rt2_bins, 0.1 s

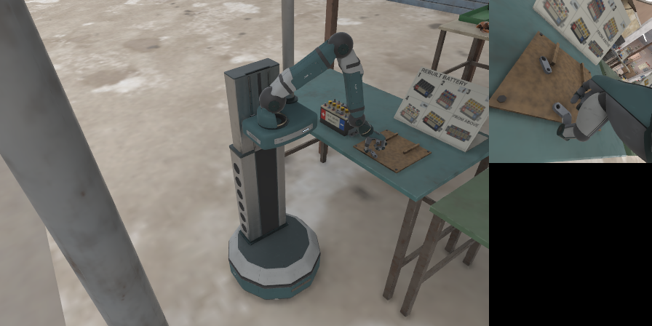R 279 435 870, 7 -3 -100, 39 92 0, 16, tips 17 25 106, 17 69 107, 6 44 75. Base. Camera 1183 -740 1919, -71 36 -61, 51 85 -9

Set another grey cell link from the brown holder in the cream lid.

0 128 128 125 128 128 128 211 128 128 128 128 128 128 128 128 127 128 128 128
